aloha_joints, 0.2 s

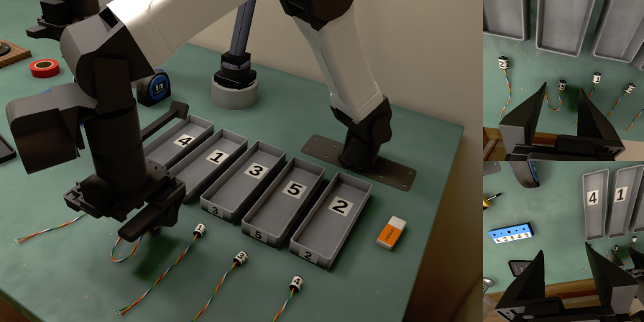R joints 43 7 89 81 90 42, 247 -87 153, 3 3 -100, -2 100 3, 75. L joints 28 34 81 67 90 28, 378 106 34, -1 1 -100, 1 100 1, 59. Camera 672 405 450, -68 -38 -62, -52 85 4
[0.494, 0.592, 1.405, 1.161, 1.576, 0.482, 0.78, 0.747, 0.125, 1.558, 1.411, 1.569, 0.725, 1.00]

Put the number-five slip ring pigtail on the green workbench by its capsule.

[0.496, 0.548, 1.345, 1.255, 1.576, 0.483, 1.00, 0.747, 0.125, 1.558, 1.411, 1.569, 0.725, 1.00]
